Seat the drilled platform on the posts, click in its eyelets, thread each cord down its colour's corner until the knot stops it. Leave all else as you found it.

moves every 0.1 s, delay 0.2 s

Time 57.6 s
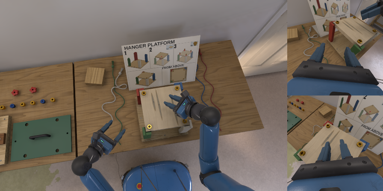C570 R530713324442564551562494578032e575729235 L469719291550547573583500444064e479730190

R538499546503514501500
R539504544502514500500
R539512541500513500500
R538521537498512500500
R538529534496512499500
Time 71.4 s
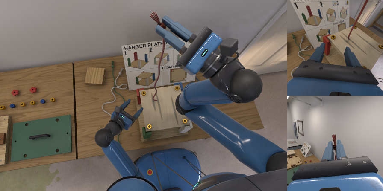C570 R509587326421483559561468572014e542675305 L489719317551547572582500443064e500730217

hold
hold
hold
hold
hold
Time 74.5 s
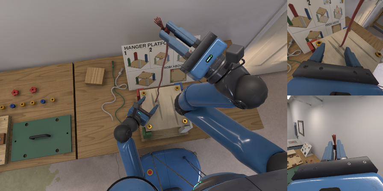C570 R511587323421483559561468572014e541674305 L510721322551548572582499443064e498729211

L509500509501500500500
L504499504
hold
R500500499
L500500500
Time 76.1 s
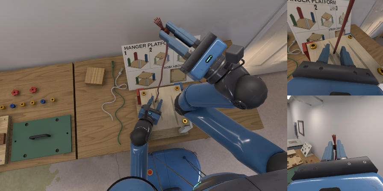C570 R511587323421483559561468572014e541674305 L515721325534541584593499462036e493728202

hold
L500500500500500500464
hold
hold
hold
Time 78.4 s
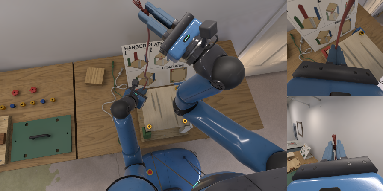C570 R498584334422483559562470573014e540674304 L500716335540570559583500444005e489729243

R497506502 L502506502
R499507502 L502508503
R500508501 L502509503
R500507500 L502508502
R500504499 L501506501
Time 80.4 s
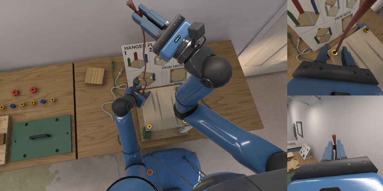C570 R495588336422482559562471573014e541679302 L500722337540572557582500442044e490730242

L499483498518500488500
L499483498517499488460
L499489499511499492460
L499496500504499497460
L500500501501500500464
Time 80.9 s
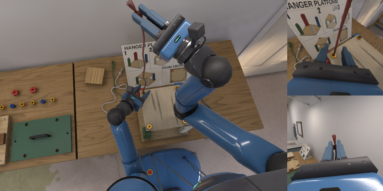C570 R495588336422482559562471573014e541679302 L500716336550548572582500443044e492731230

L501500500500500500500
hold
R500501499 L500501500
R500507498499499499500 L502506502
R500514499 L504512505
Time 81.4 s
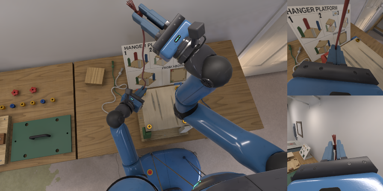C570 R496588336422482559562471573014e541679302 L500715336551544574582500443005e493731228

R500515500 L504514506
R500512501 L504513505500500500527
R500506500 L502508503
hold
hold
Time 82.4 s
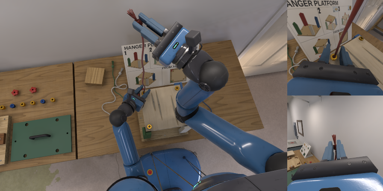C570 R495595336421483559561471574014e543685300 L502721339551544574582500443032e493731227

L500461500
L500463500500500500468
L500477500
hold
L501499499500500500500
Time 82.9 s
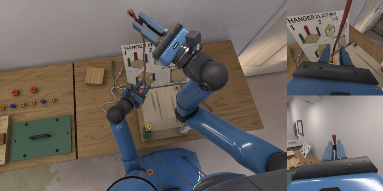C570 R495595336421483559561471574014e543685300 L502705339551544574582500443032e490730237

hold
L500500500
hold
hold
R500501500 L500501500
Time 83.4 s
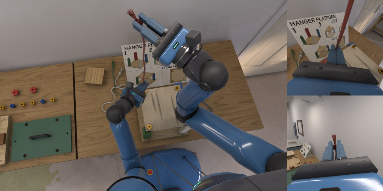C570 R495595336421483559561471574014e543685300 L502704339551544574582500443005e490730238

R500509500499500501500 L500508500
R500518500498500502500 L500517500
R500529499 L500527500
R501536499 L500535499
R501531500 L500531499
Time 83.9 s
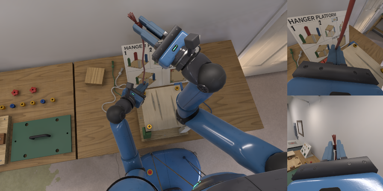C570 R495599336421483559562473574014e545689298 L502708339551544574582500443005e491731235

R500520500 L500522499500500500520
R500509500499500500500 L500511500
R500503500
L500500500
L500496500
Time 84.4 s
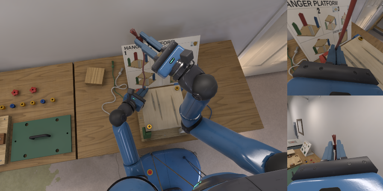C570 R496613336421483559562474574014e552701291 L502721339551544574582500443013e493731227

L501480500
L501462500
L500455500
L500458500500500500475
L500474500
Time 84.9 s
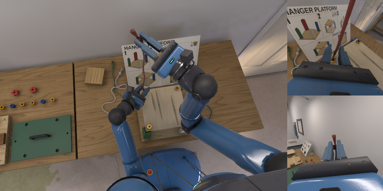C570 R496613336421483559562474574014e552701291 L502713339551544574582500443025e492731232

L500492500500500500500
hold
hold
hold
R500501500 L500501500
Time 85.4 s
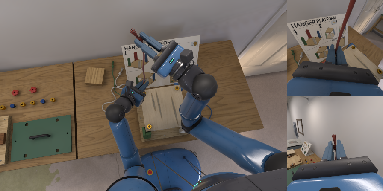C570 R495613336421483559562474574014e552701291 L502701339551544574582500443009e489730240

R500510500 L500509500
R500521500 L500519500
R500533499499499501500 L500532500
R501540499498499502500 L500540499
R501534500 L501535499
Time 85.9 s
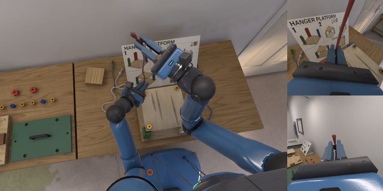C570 R495616336421483559562474574014e555705288 L502704339551544574582500443009e490730237

R501523500 L500525499500500500517
R500512500 L500513499
R499504500 L499504500
hold
hold
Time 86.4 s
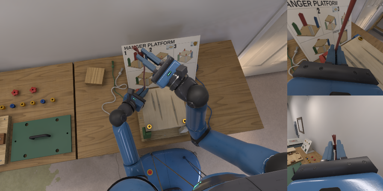C570 R496633336421483559561476575014e565716279 L502721339552544574582500443009e493731227

hold
hold
hold
hold
hold
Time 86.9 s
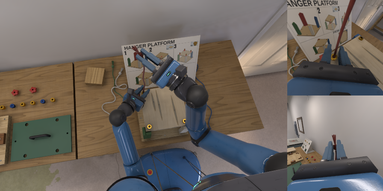C570 R496633336421483559561476575014e565716279 L502721339551544574582500443026e493731227

L501499500
hold
hold
L500500500
hold
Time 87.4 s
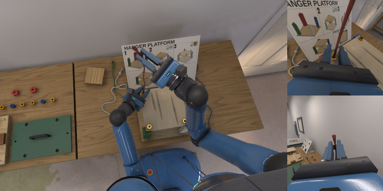C570 R496633336421483559561476575014e565716279 L502721339551544574582500443026e493731227

L500497500
L500484500
R500500500500500501500 L500470500
L500464500
L500466500
L500479500
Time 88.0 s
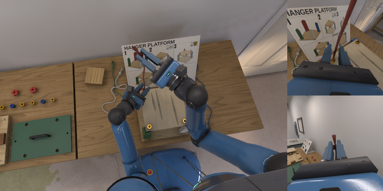C570 R496633336421482559562477575014e565716279 L502712339551544574582500443026e492731231

L500493500
hold
R500499500 L500499500500500500475
hold
hold
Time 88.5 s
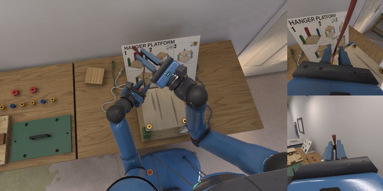C570 R495633336421482559562477575014e565717278 L502705339551544574582500443026e490730237

hold
hold
hold
R500501499 L501501499
R500508500499500501500 L501507500
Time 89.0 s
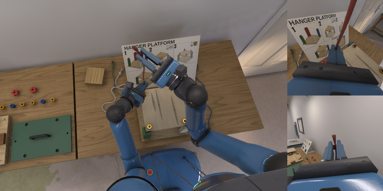C570 R495633336421482559562477575014e565716279 L502705339551544574582500443005e490730238

R501517500498500502500 L500515500
R501528500498500501500 L500527500
R500534499 L500534500
R500528499499499501500 L500529499
R500518500498499502500 L500520499500499501520
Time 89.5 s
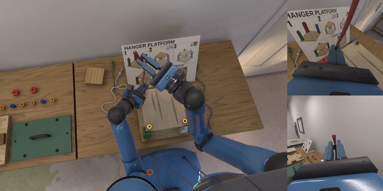C570 R496643336421483560562480576014e570720274 L502714339552544574582500443005e491731233

R500509501 L500511500
L500504500500500500500
hold
R500500500
hold
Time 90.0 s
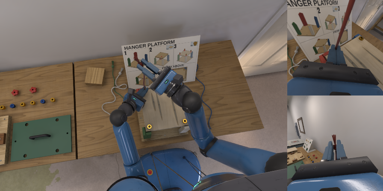C570 R496650336421482559562482577014e575724268 L502722339551544574582500443009e493731227

L500496500
L500483500
L500469500
L500463500
L500465500
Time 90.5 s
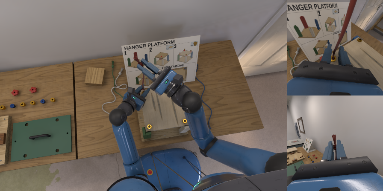C570 R496650336421482559562482577014e575724268 L502717339551544574582500443025e493731229

L500479500
L500493500
hold
L500500500500500500475
L500500500
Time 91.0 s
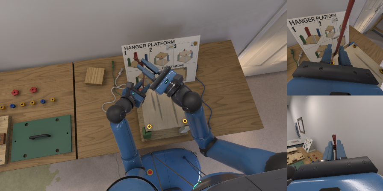C570 R496650336421483559562482577014e575724268 L502705339551544574582500443025e490730237

hold
hold
hold
hold
R500501500 L500501499
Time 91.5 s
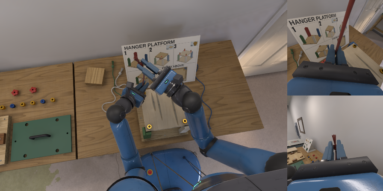C570 R496650336421483559562482577014e575724268 L502705339551544574582500443010e490730237

R500508500 L500507500
R500517500499500500500 L500515500
R500528500497500500500 L501526500
R500534500495500498500 L501534500
R500529500496499497500 L500530499
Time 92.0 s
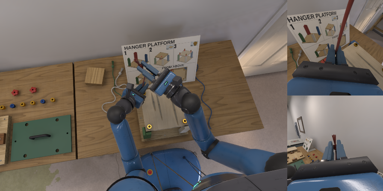C570 R495655337421483559562483577014e578725266 L502710339551544574582500443009e491731235

R499519500497499497500 L500520499500500500516
R499509501 L499510500
hold
R500500500 L500500500
L501497499
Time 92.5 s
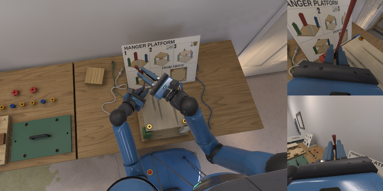C570 R495667337420490559560485578014e583728261 L502722339551544574582500443022e493731228

L501483499
L500469500
L500463500
L500465500
L500479500
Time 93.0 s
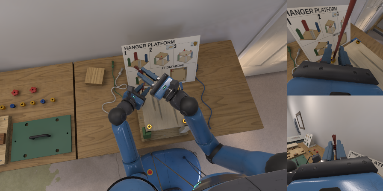C570 R495667337420490559560485578014e583728261 L502714339551544574582500443025e492731231

L500494500
hold
L500499500501500500475
hold
R500500500
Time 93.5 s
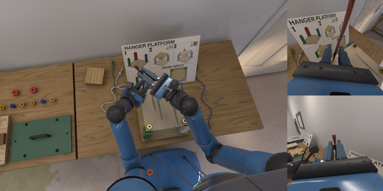C570 R495667337420490559560485578014e583728261 L502705339551544574582500443025e490730237

hold
hold
hold
hold
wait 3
R500501500 L500501500
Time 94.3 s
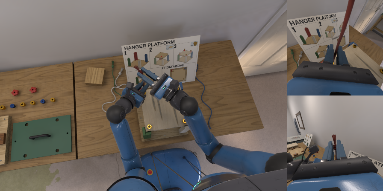C570 R495667337420490559560485578014e583728261 L502705339551544574582501443015e490730237

R500508500498500498500 L500507500
R499518500496500497500 L500516500
R499529501492497497500 L500527500
R499535501488494498500 L500534499
R499528501488495499500 L501529499
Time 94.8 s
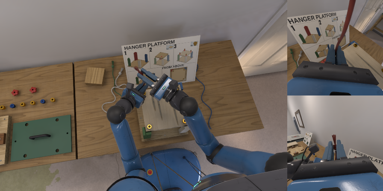C570 R495671337420493560560486579014e584728260 L502708339551544574582501443009e491731235

R499519501490497500500 L500520500500500500516
R500509501 L500510500
hold
L500500499
hold
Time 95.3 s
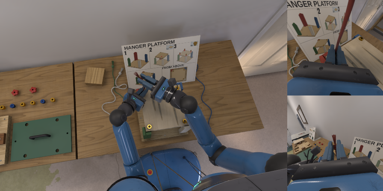C570 R495684337416505554554500584014e587729258 L502721339551544574582500443011e493731227

hold
L500497500
L500483500
L500469500
L500464500
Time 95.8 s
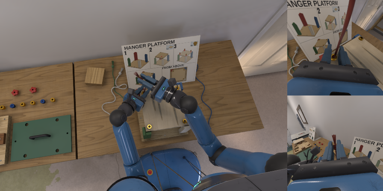C570 R495684337416505554554500584014e587729258 L502721339551544574582500443025e493731227

R500500500 L500466500
L500478500
hold
hold
L500500500500500500475
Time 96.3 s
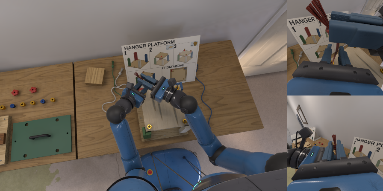C570 R495684338416505554554500584014e587729258 L502705339551544574582500443025e490730237

hold
hold
hold
hold
hold
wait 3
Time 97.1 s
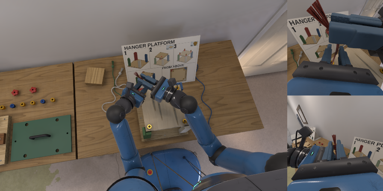C570 R495684338416505554554500584014e587729258 L502705339551544574582500443024e490730237

hold
R500501500499499499500 L501501500
R499509500498498498500 L501507500
R499518500498497496500 L500515500
R498528499496495493500 L500526500
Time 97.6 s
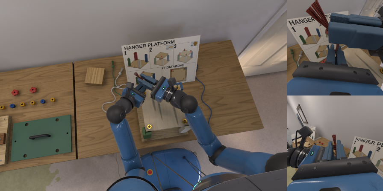C570 R494684338415506553553500585014e587729258 L502705339551544574582500443008e490730237

R497535499494493491500 L500534500
R498530500495494491500 L500530499
R498519500497497494500 L500520499500500500517
R499509500499499497500 L499510500
hold
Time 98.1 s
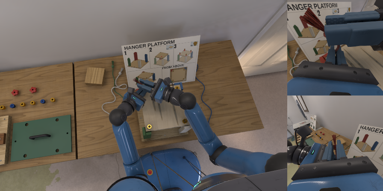C570 R493699337413520544545501589014e588729259 L502719339551544574582500443008e493731228

L500500499
hold
hold
hold
hold
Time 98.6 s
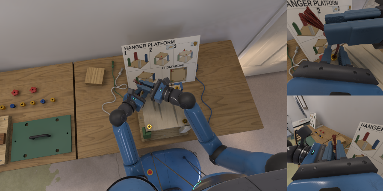C570 R493701338413523543545500589014e587729259 L502722339551544574582500443025e493731227

L500499499500500500515
R500502500500499499500 L496499494499500500500
R500504500499499498500 L491497488497500501500
R499508500498499497500 L484493477496500502500
R499512500498498496500 L477490468495500502500
R499515499498497495500 L475489464494500503500
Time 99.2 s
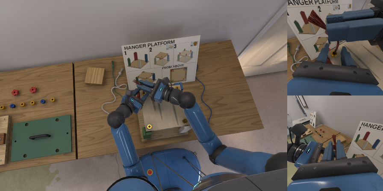C570 R493702338413525542544500590014e587729259 L499720335551547573582499443040e493731227

R499518499498497495500 L478488465495501504500
R500519500498497495500 L484490474496501504500
R501518500498496494500 L490494484
R501515499498497495500 L495497493499500501500
R500513499498498496500
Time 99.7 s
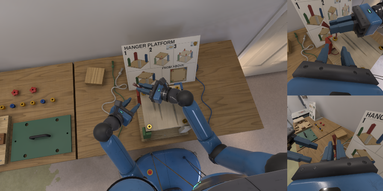C570 R493712337414535536539500592014e587729260 L487715318548555568582500443040e494731225

R500509499499498497500
R500505500499499498500
hold
hold
hold
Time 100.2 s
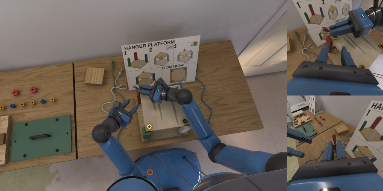C570 R493717337415541532535500594014e586728261 L487714317548556568582500443040e494731225

R500502499
R501504499
R501506499
R501508500
R501507500501500501500
R502505500501500501510
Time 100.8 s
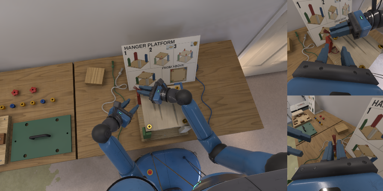C570 R493720337415541532535500594014e587729260 L487714317548556568582500443040e494731225

hold
hold
hold
hold
hold
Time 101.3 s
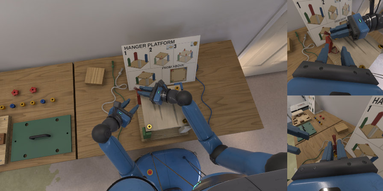C570 R493722337414540532535500594023e588729259 L487714317548556568582500443040e494731225

R499500499500500499500
R498501499498500493500
R497503500495499486500
R496505501491499477500
R497507502489500470500
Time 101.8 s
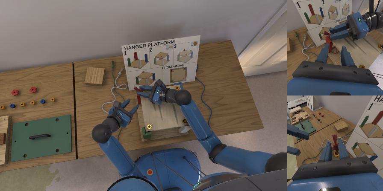C570 R493722337416544532535499594024e587729260 L487714317548556568582500443040e494731225

R499506502488501466500
R501503501487501465500
R502499499489501471500
R502498498493501480488
R501499498496500490500
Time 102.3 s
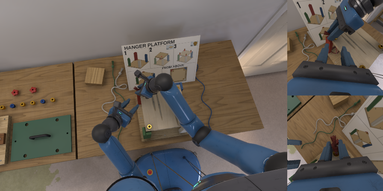C570 R492725338453587518535500594024e566717279 L487714317548556568582500443040e494731225

R501499499
R501500500500500499500
hold
hold
R500500500500500501500
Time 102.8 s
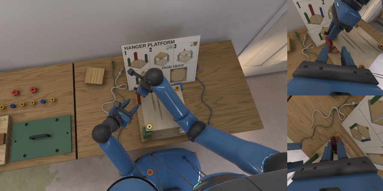C570 R493724337471595511536500593017e558711283 L487714317548556568582500443040e494731225

R501499500502500505500
R501498500504500510496
R502497499506499517500
R503496499509499524500
R504496498510500527500
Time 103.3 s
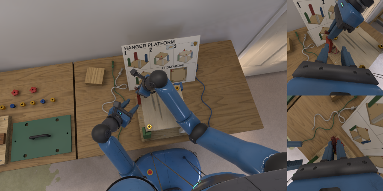C570 R493724337461591515536500593015e561713282 L487714317548556568582500443040e494731225

R504496497510500528500
R504497497510499527500
R505498497509499526500
R505499498507500520500
R505500500505502513515
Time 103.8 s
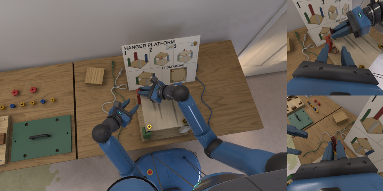C570 R495722336426561528535500594015e582726266 L487714317548556568582500443040e494731225

R503500500502501507500
hold
hold
hold
hold
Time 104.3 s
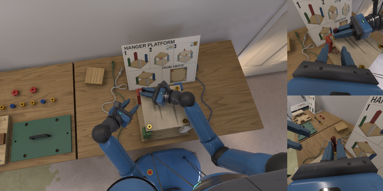C570 R496722336414540533536500593023e590729257 L487714317548556568582500443040e494731225

hold
hold
R503499499 L507500499500501500524
R508497497 L515500499500503500500
R516493496 L528500498501505500500
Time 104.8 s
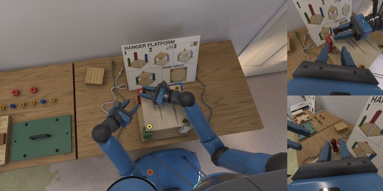C570 R496722336414540532536500593030e590729257 L487714317548556568582500443040e494731225

R524489496500501500500 L541501497501508499500
R532487501501504500500 L552501495502511498500
R538487509501507500500 L559500493502513498500
R542490521500510500500 L561500492502514498500
R544494531501513501500 L558501493503514498500
